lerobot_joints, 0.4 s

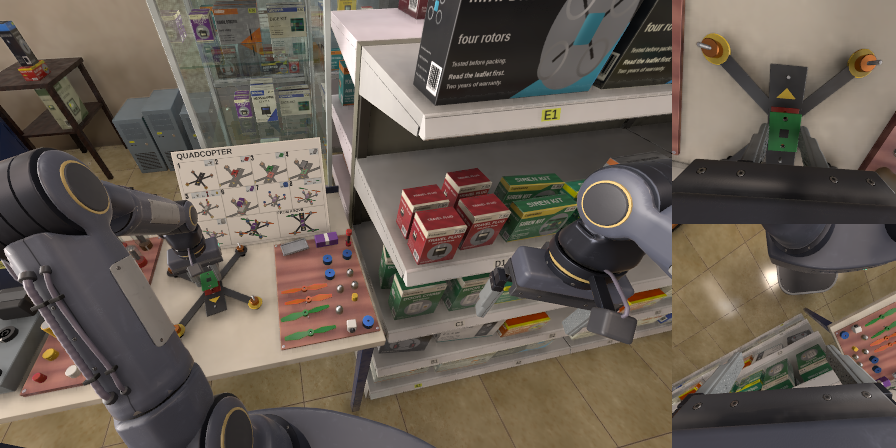R joints -18 -7 3 108 -18 87 23, 307 -204 305, 0 0 -100, 0 100 0, 110. L joints 22 25 -13 101 -16 44 14, 394 442 55, 0 0 -100, -60 80 0, 39. Torso joints 542. Base. Camera 50 19 701, 68 16 -72, 23 -97 0
{"right_j1.pos": -18.1, "right_j2.pos": -7.1, "right_j3.pos": 3.0, "right_j4.pos": 108.3, "right_j5.pos": -18.3, "right_j6.pos": 86.6, "right_j7.pos": 23.4, "right_grip.pos": 100, "left_j1.pos": 22.0, "left_j2.pos": 25.5, "left_j3.pos": -13.4, "left_j4.pos": 101.4, "left_j5.pos": -16.2, "left_j6.pos": 43.5, "left_j7.pos": 13.9, "left_grip.pos": 35, "t1.pos": 541.7, "forward.pos": 0.0, "left.pos": 0.0, "turn_left.pos": 0.0}

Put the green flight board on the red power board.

{"right_j1.pos": -18.1, "right_j2.pos": -7.1, "right_j3.pos": 3.0, "right_j4.pos": 108.3, "right_j5.pos": -18.3, "right_j6.pos": 86.6, "right_j7.pos": 23.4, "right_grip.pos": 100, "left_j1.pos": 22.3, "left_j2.pos": 26.7, "left_j3.pos": -13.4, "left_j4.pos": 101.4, "left_j5.pos": -16.1, "left_j6.pos": 42.2, "left_j7.pos": 13.9, "left_grip.pos": 26, "t1.pos": 541.7, "forward.pos": 0.0, "left.pos": 0.0, "turn_left.pos": 0.0}
